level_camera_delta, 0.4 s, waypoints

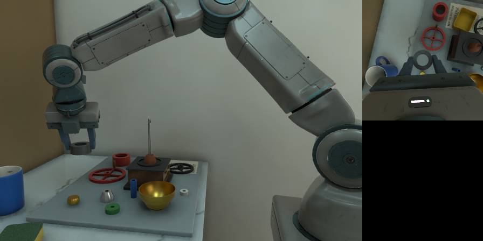R -260 171 616, -9 86 50, 98 0 17, 50. Camera 316, 0 17 99, 100 -1 0

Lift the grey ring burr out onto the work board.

R500598500499500500490
